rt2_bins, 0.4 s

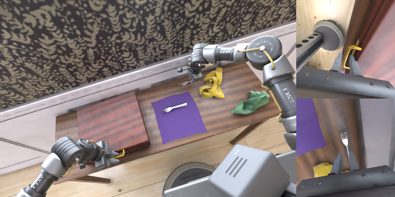R 660 -153 46, 17 0 -99, 99 -1 17, 20. L 332 380 84, -7 -34 -94, 100 1 -8, 23. Base. Camera 128 146 883, 51 -1 -86, -26 -95 -15

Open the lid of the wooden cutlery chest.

0 131 125 123 128 128 128 208 128 128 128 128 128 128 201 128 128 128
